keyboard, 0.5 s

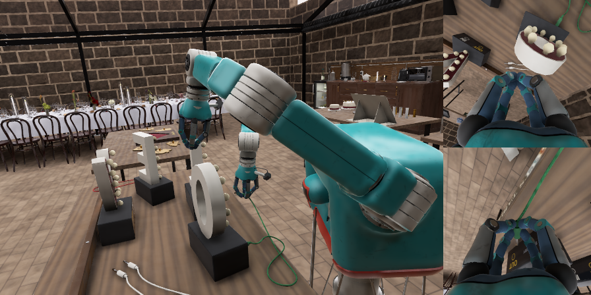R 56 464 969, -10 99 9, -99 -9 -9, 12, tips 0 -11 122, 11 0 121, 0 15 123, -14 0 122. L -97 190 739, -22 97 7, 97 22 6, 2, tips 0 7 125, 8 0 125, 0 -8 125, -8 0 125. Base. Camera 546, -2 27 96, 100 8 0

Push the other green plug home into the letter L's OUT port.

R> a5 f4 w113 k1 q33 j1 x12 thumb 0 1 0 index -1 0 -1 middle 0 -1 -1 ring 1 0 -1 L> a6 f5 w118 i19 e7 j15 x2 thumb 0 -4 -1 index -4 0 -2 middle 0 3 -1 ring 4 0 -1
